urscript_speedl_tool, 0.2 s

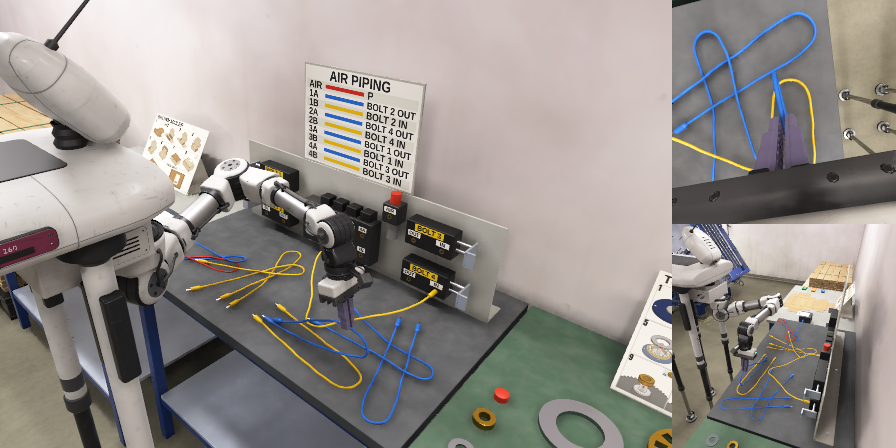R 52 703 882, 16 98 -14, -63 -1 -78, 5. Base. Camera 1705, 2 46 89, 100 -4 0

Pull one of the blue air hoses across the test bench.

speedl(in_tool([0.080, 0.010, 0.201, -0.01, -0.04, 0.01]), a=5)
rq_move(255)
set_base([0.000, 0.000, 0.00])
